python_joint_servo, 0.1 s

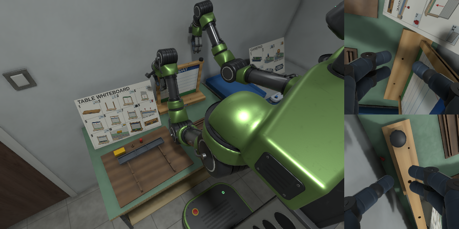R joints -4 68 66 -10 -102 -166, 759 -186 370, -13 4 -99, -96 25 13, 19, tips 0 -19 145, 12 17 146, -12 17 147. L joints -12 40 105 -10 -101 -167, 659 116 274, 8 -5 -100, 99 11 7, 27, tips 0 23 145, 12 -21 146, -12 -21 146. Torso joints 539. Base. Camera -41 460 874, 58 -35 -73, -51 -86 1
right.servo_j([-0.071, 1.184, 1.149, -0.175, -1.783, -2.897])
right.gripper.move(0.019)
right.move_thumb(0.000, -0.019, 0.145)
right.move_index(0.012, 0.017, 0.146)
right.move_middle(-0.012, 0.017, 0.147)
left.servo_j([-0.207, 0.689, 1.834, -0.181, -1.761, -2.914])
left.gripper.move(0.027)
left.move_thumb(0.000, 0.023, 0.145)
left.move_index(0.012, -0.021, 0.146)
left.move_middle(-0.012, -0.021, 0.146)
torso.move(0.539)
base.move(0.000, 0.000, 0.000)

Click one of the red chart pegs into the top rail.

right.move_thumb(0.000, -0.018, 0.145)
right.move_index(0.012, 0.018, 0.147)
left.servo_j([-0.167, 0.559, 1.932, -0.262, -1.749, -2.906])
left.gripper.move(0.028)
left.move_thumb(0.000, 0.023, 0.146)
left.move_index(0.012, -0.022, 0.147)
left.move_middle(-0.012, -0.022, 0.147)
